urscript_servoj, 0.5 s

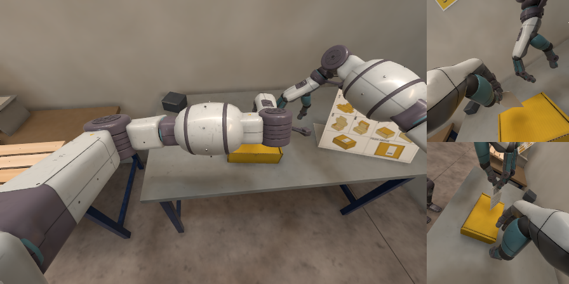R joints 80 46 -59 76 97 -84 -61, 754 -300 1005, -5 -12 -99, 8 99 -12, 61, tips 21 17 153, 30 98 155, 6 99 154. L joints 81 16 -82 112 2 -98 84, 682 -147 1054, 46 2 -89, -88 -3 -47, 0, tips 22 -52 152, 30 -66 154, 6 -64 153. Torso joints 525. Base. Head 3 49. Camera 158 4 1496, 65 4 -76, 6 -100 0
servoj([1.3995, 0.8101, -1.0262, 1.3316, 1.7005, -1.4674, -1.0570]) # right
rq_move(125) # right
set_thumb([0.021, 0.017, 0.153]) # right
set_index([0.030, 0.098, 0.155]) # right
set_middle([0.006, 0.099, 0.154]) # right
servoj([1.4140, 0.2749, -1.4393, 1.9550, 0.0340, -1.7117, 1.4577]) # left
rq_move(255) # left
set_thumb([0.022, -0.052, 0.152]) # left
set_index([0.030, -0.066, 0.154]) # left
set_middle([0.006, -0.064, 0.153]) # left
set_torso([0.525])
set_base([0.000, 0.000, 0.0000])
set_head([0.0604, 0.8593])

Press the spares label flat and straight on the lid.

servoj([1.3984, 0.8113, -1.0256, 1.3327, 1.7007, -1.4657, -1.0575]) # right
set_middle([0.006, 0.099, 0.155]) # right
servoj([1.4080, 0.2229, -1.4546, 1.9440, 0.0088, -1.7629, 1.4736]) # left
set_thumb([0.022, -0.059, 0.150]) # left
set_index([0.030, -0.059, 0.152]) # left
set_middle([0.006, -0.062, 0.152]) # left
set_base([0.000, 0.000, 0.0002])
